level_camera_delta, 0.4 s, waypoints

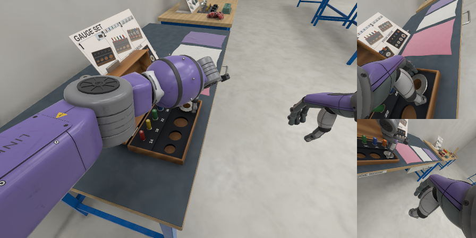R 325 324 280, 0 100 0, -17 0 99, 41, tips 15 19 125, 21 75 125, 4 74 126, -12 75 122. L 39 428 502, 0 100 0, 45 0 -89, 71, tips 15 -4 124, 21 -90 125, 4 -89 125, -12 -90 121. Base. Head 0 46. Camera 1287, 0 72 70, 100 0 0

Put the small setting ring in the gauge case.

R500500500500500500501t500500500m500500500r500500500 L476405482499501500499t500500500i500500500m500500500r500500500 E500500
